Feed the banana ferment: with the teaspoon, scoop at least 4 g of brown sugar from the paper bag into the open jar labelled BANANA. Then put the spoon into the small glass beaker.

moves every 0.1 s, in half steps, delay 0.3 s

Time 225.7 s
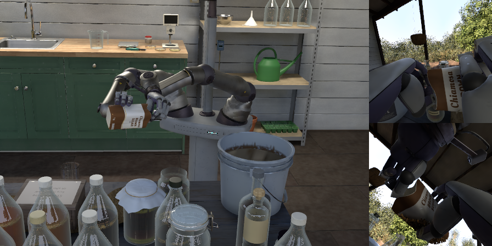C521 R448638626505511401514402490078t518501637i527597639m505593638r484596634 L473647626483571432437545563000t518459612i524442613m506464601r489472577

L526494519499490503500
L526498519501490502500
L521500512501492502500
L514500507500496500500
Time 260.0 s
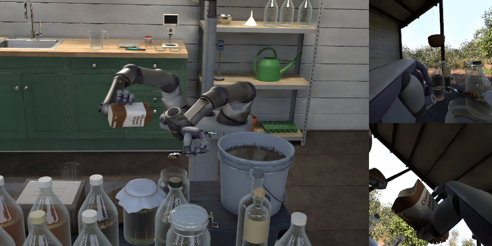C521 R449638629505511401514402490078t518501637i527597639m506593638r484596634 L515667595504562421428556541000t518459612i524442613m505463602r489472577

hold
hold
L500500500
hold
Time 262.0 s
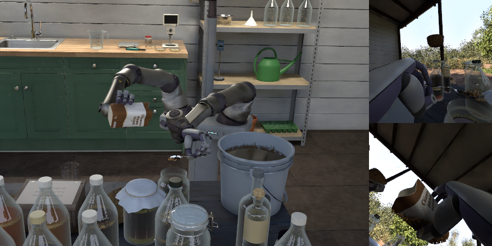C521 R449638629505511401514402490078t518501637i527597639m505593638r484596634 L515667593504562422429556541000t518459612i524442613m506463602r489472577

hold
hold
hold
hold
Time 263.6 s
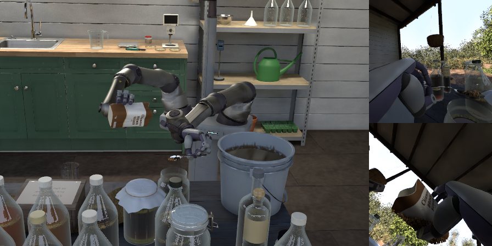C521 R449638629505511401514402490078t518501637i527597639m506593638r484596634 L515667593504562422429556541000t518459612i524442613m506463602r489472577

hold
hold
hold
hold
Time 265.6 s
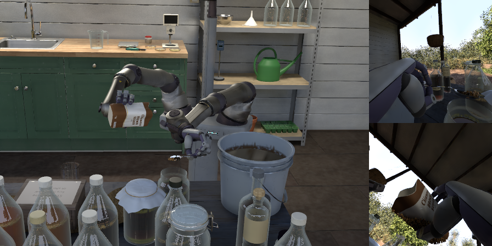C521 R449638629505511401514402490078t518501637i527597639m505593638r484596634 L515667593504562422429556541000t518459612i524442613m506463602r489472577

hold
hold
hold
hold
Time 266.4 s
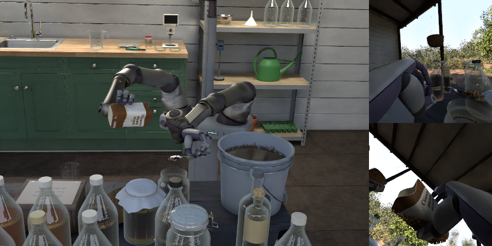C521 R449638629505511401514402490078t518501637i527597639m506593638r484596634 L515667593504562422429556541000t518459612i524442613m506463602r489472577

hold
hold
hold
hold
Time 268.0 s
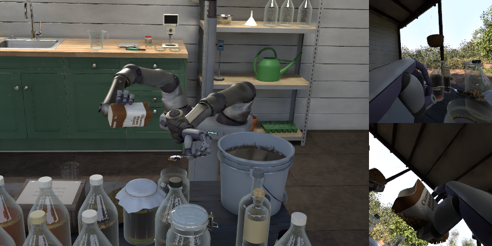C521 R449638629505511401514402490078t518501637i527597639m505593638r484596634 L515667593504562422429556541000t518459612i524442613m506463602r489472577

hold
hold
hold
hold
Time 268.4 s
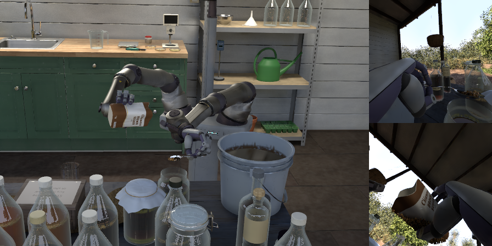C521 R449638629505511401514402490078t518501637i527597639m505593638r484596634 L515667593504562422429556541000t518459612i524442613m506463602r489472577

hold
hold
hold
hold
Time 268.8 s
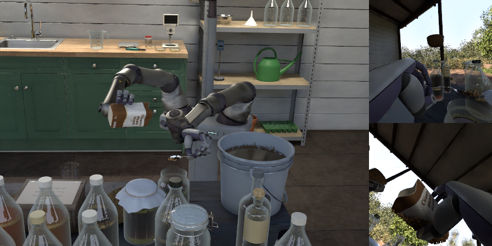C521 R449638629505511401514402490078t518501637i527597639m505593638r484596634 L515667593504562422429556541000t518459612i524442613m505463602r489472577

hold
hold
hold
hold
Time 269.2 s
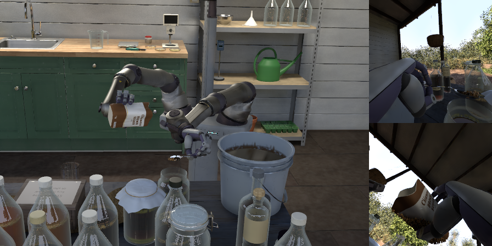C521 R449638629505511401514402490078t518501637i527597639m506593638r484596634 L515667593504562422429556541000t518459612i524442613m505463602r489472577

hold
hold
hold
hold
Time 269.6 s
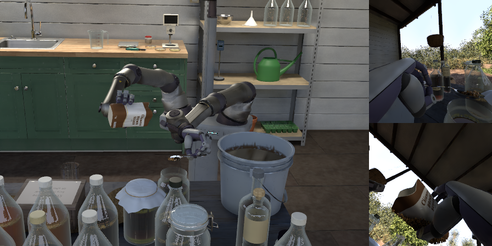C521 R449638629505511401514402490078t518501637i527597639m505593638r484596634 L515667593504562422429556541000t518459612i524442613m506463602r489472577

hold
hold
hold
hold
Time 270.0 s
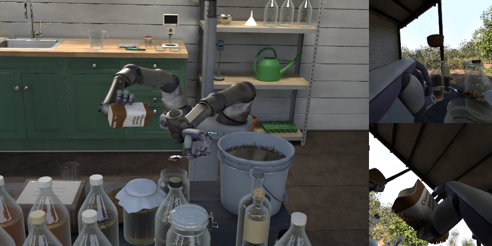C521 R449638629505511401514402490078t518501637i527597639m506593638r484596634 L515667593504562422429556541000t518459612i524442613m505463602r489472577

hold
hold
hold
hold
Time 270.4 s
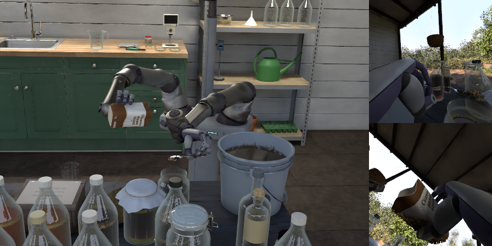C521 R449638629505511401514402490078t518501637i527597639m505593638r484596634 L515667593504562422429556541000t518459612i524442613m505463602r489472577

hold
hold
hold
hold
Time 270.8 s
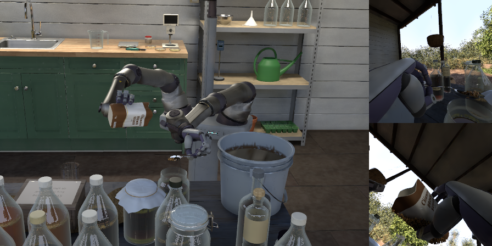C521 R449638629505511401514402490078t518501637i527597639m506593638r484596634 L515667593504562422429556541000t518459612i524442613m506463602r489472577

hold
hold
hold
hold
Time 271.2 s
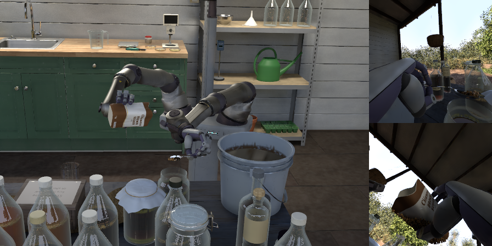C521 R449638629505511401514402490078t518501637i527597639m505593638r484596634 L515667593504562422429556541000t518459612i524442613m506463602r489472577

hold
hold
hold
hold
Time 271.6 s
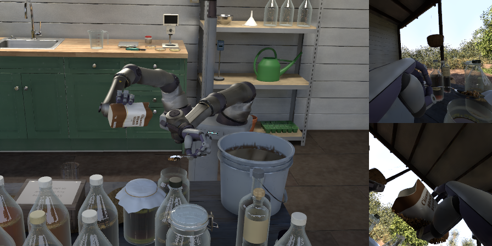C521 R449638629505511401514402490078t518501637i527597639m506593638r484596634 L515667593504562422429556541000t518459612i524442613m505463602r489472577

hold
hold
hold
hold
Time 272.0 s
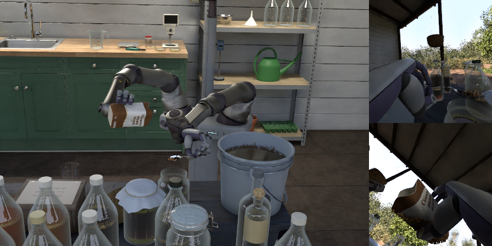C521 R449638629505511401514402490078t518501637i527597639m506593638r484596634 L515667593504562422429556541000t518459612i524442613m505463602r489472577

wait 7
L500498500501500497500
L502496499501502493500
L501494497500504485500
L501490497499506478500
L498488496500508471500
L500482496500510467500
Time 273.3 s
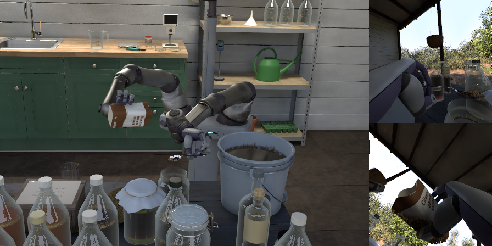C521 R449638629505511401514402490078t518501637i527597639m505593638r484596634 L515667593505562422430558542000t518459612i524442613m506463602r489472577

L495486494501510464500
L495484494501510464500
L491486495501510464500
L491484495501510464500
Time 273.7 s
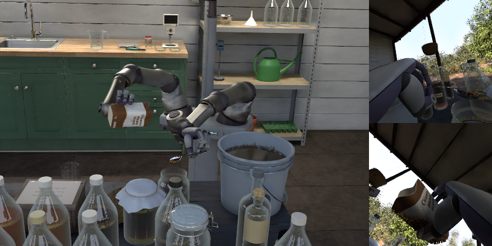C521 R449638629505511401514402490078t518501637i527597639m506593638r484596634 L515665593512561421443569545000t518459612i524442613m505463602r489472577

L489486494501510464500
L489486494500510467500
L487486495501510469500
L487486495501510469500
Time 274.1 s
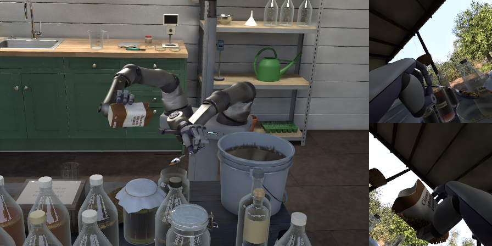C521 R449638629505511401514402490078t518501637i527597639m505593638r484596634 L514661591523556421471582550000t518459612i524442613m505463602r489472577

L487486495499508470500
L484488494500508471500
L482490495502510471500
L482488495502510471500
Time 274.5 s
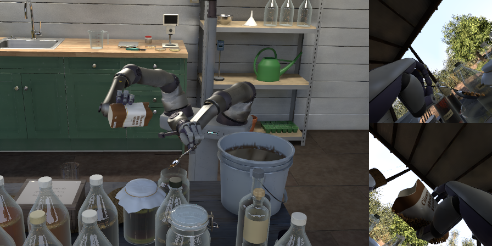C521 R449638629505511401514402490078t518501637i527597639m506593638r484596634 L512658590531550419496586552000t518459612i524442613m506463602r489472577

L482492495500508471500
L481494498500508471500
L486494498500508476500
L488494497500506480500
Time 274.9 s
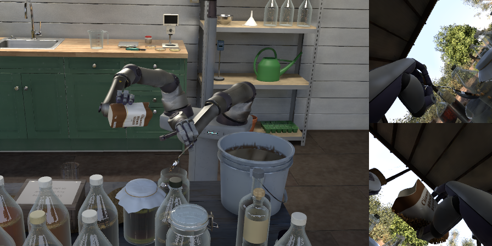C521 R449638629505511401514402490078t518501637i527597639m505593638r484596634 L508655589536543417518583552000t518459612i524442613m505463602r489472577

L489498496500504485500m500499502
L493500499500504491500
L497498499500502496500m500500502
hold
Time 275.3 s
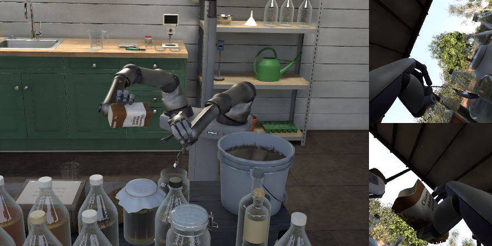C521 R449638629505511401514402490078t518501637i527597639m506593638r484596634 L505653588540536416537578551000t518459612i524442613m505463602r489472577

hold
hold
Lm500499502
hold
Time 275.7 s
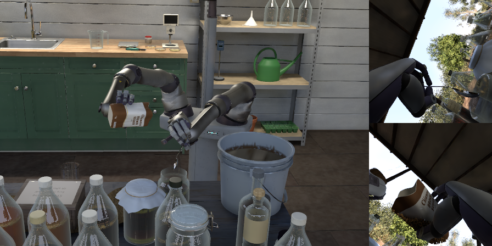C521 R449638629505511401514402490078t518501637i527597639m506593638r484596634 L504653588540534415541576550000t518459612i524442613m505464602r489472577

hold
hold
hold
hold
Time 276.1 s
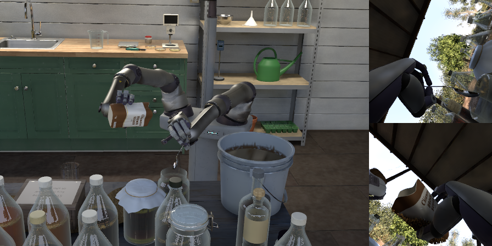C521 R449638629505511401514402490078t518501637i527597639m506593638r484596634 L504653588540534415541576550000t518459612i524442613m505464602r489472577

L501490502
R500500500499500498500 L501478502
R504504498502498495500 L500460504
R507512497506496493500 L500448504
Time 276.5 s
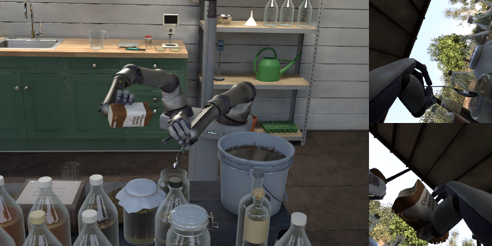C521 R449638629505511401514402490078t518501637i527597639m505593638r484596634 L504653588540534415541576550000t518459612i524442613m506464602r489472577

R515520493509494487500 L503434507502502499500
R519530489513492481500 L502428508503504496500
R524536489514490478500 L501422511504506494500
R524538489515490475500 L501424511505508491500
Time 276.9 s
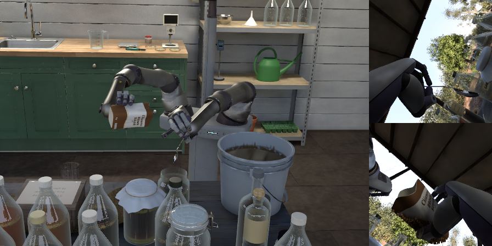C521 R449639629507512401511401489078t518501637i527597639m505593638r484596634 L504645589540534415541576550000t518459612i524442613m506464602r489472577

R526538490516490473500 L503424512505510491500
R524538491517490475500 L502434510505508491500
R526538490517490475500 L502450508502506495500
R529538491517490475500 L500468504501504497500
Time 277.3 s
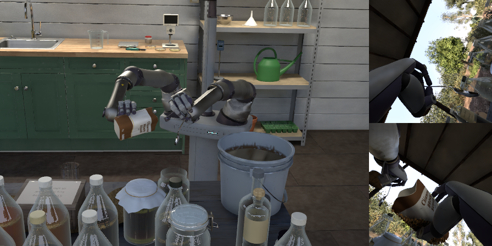C521 R455647626517521404496402478078t518501637i527597639m506593638r484596634 L505629591538535414546573550000t518459612i524442613m506464602r489472577

R530538493517492475500 L501486502
R528538494517492475500
R531538495517492475500
R529538495517492475500
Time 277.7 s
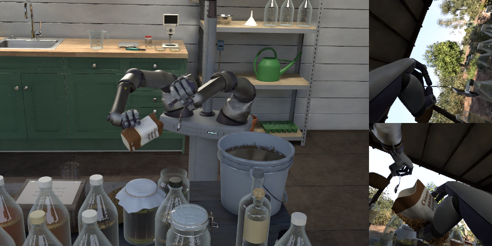C521 R461656624529528409479409465078t518501637i527597639m505593638r484596634 L505617592535535413552570549000t518459612i524442613m506464602r489472577

R530536497517492475500
R532536498517494475500
R535536499519494475500
R535538499519492475500
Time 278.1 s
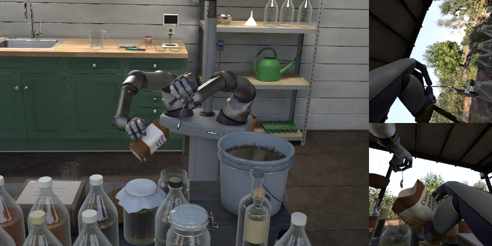C521 R468664624540533415465420452078t518501637i527597639m505593638r484596634 L505617593535535413552570549000t518459612i524442613m506464602r489472577

R533538500519494475500
R533536500519494475500
R536534501519494474500
R537536503519494474500
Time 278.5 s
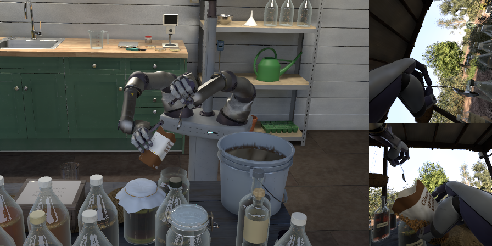C521 R476673624552535422453435440078t518501637i527597639m506593638r484596634 L505617592535535413552570549000t518459612i524442613m505464602r489472577

R539536504519494475500
R537536505519496475500
R537534505519496475500
R540534506519496475500
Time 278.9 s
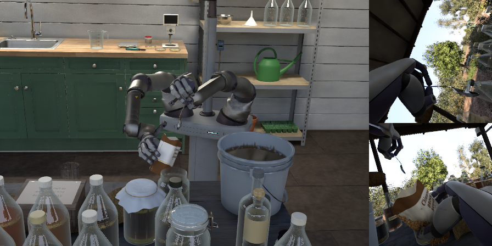C521 R484681624562535430446455430078t517501637i527597639m505593638r484596634 L505617592535535413552570549000t518459612i524442613m505464602r489472577

R541534507519496475500
R539534508520496477500
R534532506516496482500
R524534504513498485500
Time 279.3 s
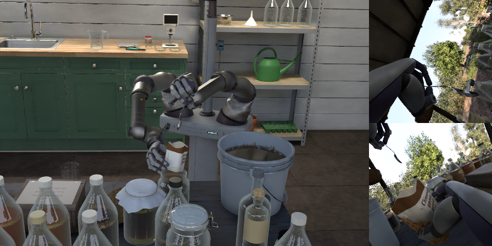C521 R493688626570532437441476423078t517501637i527597639m506593638r484596634 L505617592535535413552570549000t518459612i524442613m505464602r489472577

R512534503
R505530502503500496500
R503526501
R500520500
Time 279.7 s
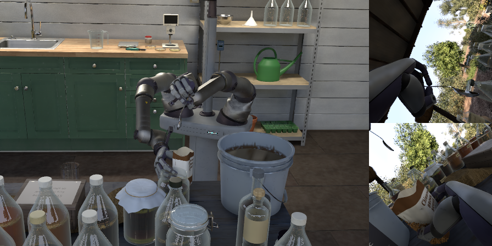C521 R501696627577529443441495419078t517501637i527597639m505593638r484596634 L505617592535535413552570549000t518459612i524442613m505464602r489472577

R498512501
R498508501
hold
hold
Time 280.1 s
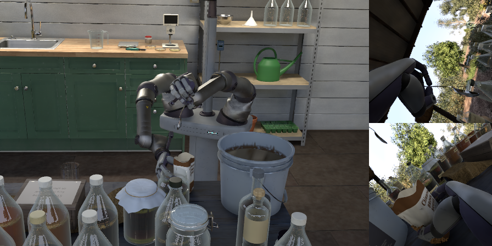C521 R501702627577528443441497419077t517501637i527597639m506593638r484596634 L505617592535535413552570549000t518459612i524442613m505464602r489472577

hold
hold
hold
hold
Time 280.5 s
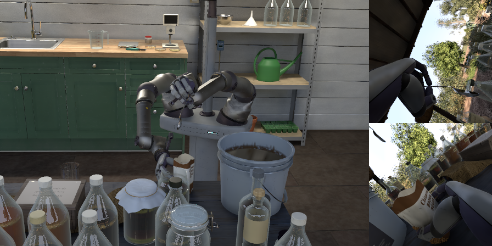C521 R501703628577528443441497419077t518502637i527598639m505593638r484596634 L505617592535535413552570549000t518459612i524442613m505464602r489472577

hold
hold
hold
hold
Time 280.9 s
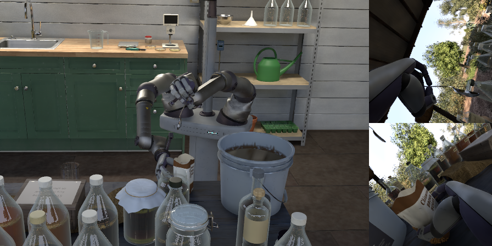C521 R501703628577529443441497419077t518502637i527598639m505593638r484596634 L505617592535535413552570549000t518459612i524442613m505464602r489472577

hold
hold
hold
hold
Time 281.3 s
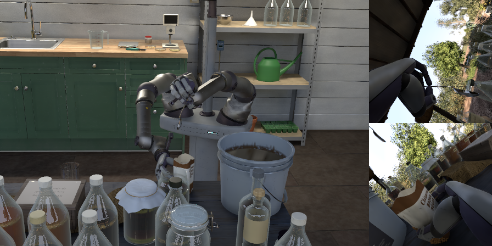C521 R501703628577529443441497419077t518502637i527598639m506593638r484596634 L505617592535535413552570549000t518459612i524442613m506464602r489472577

hold
Rt499516500i500498500m500493499
Rt499508502i500503501m500500501r500504500
Rt499495501i501512500m500514501r499510500
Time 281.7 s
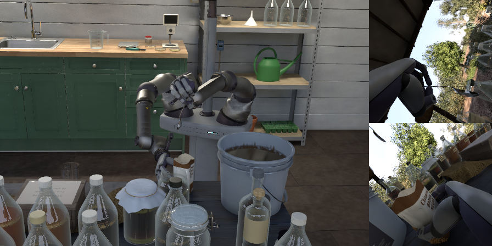C521 R501703628577529443441497419077t518501637i527598639m506593638r484596634 L505617592535535413552570549000t518459612i524442613m506464602r489472577

Rt499488499i501514499m500516500r499515500
Rt498485498i501509499m500520499
R502500499t499490498i501507498m500512499r499509500
Ri500503499m500506499r499506500
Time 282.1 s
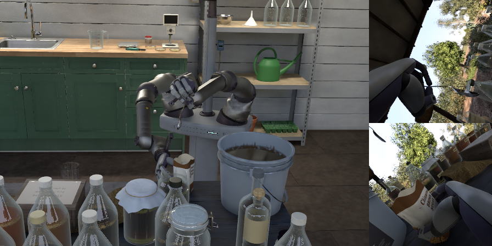C521 R501703628577528443441497419083t518501638i527604639m505597639r484600634 L505617593535535413552570549000t518459612i524442613m506464602r489472577

hold
hold
hold
R498500501
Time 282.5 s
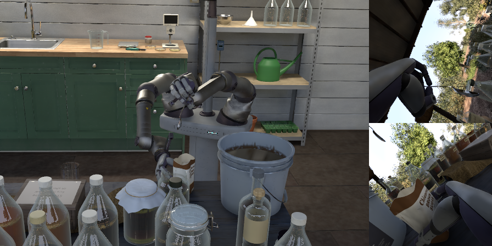C521 R501703628577529443441497419106t516487635i528615637m506616638r483614634 L505617592535535413552570549000t518459612i524442613m505464602r489472577

R491498504
R482498508
R467496513
R454496519
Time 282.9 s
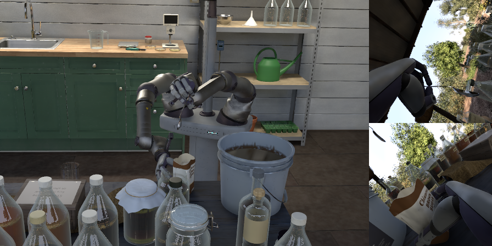C521 R501703628577528443441497419106t516487635i528615637m505616638r482616634 L505617592535535413552570549000t518459612i524442613m505464602r489472577

R441490525
R435488530
R425488533499504498500
R415490535499508498500
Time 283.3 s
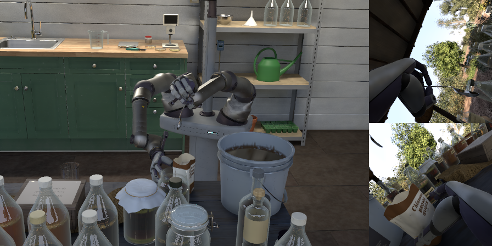C521 R494702630577528443441497419106t516487635i528615637m506616638r482616634 L505617592535535413552570549000t518459612i524442613m506464602r489472577

R410496535499512498500
R406500535498514496500
R402504537500516496500
R402502537498516496500
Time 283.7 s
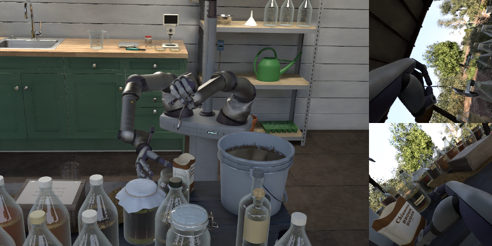C521 R478699637575528440438497421106t516487635i528615637m505616638r482616634 L505617592535535413552570549000t518459612i524442613m505464602r489472577

R407502537498516496500
R403504539498518496500
R407504537498518496500
R406502535498518496500
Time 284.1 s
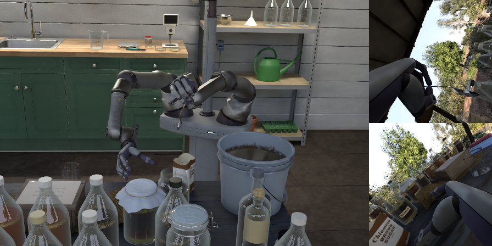C521 R457700645568525432430498429106t516487635i528615637m505616638r482616634 L505617592535535413552570549000t518459612i524442613m506464602r489472577

R403502534498518496500
R404502531496518497500
R402502526497520499500
R403502519497522499500
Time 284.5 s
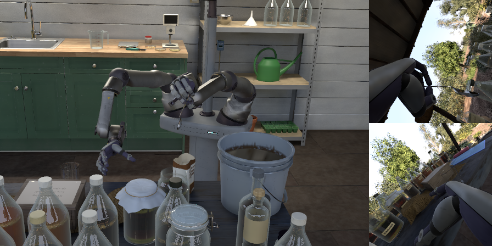C521 R435700652559523422420499439106t516487635i528615637m505616638r482616634 L505617592535535413552570549000t518459612i524442613m506464602r489472577

R402500508496522497500
R402502497498522496500
R406500484499522498500
R416498475497520499500
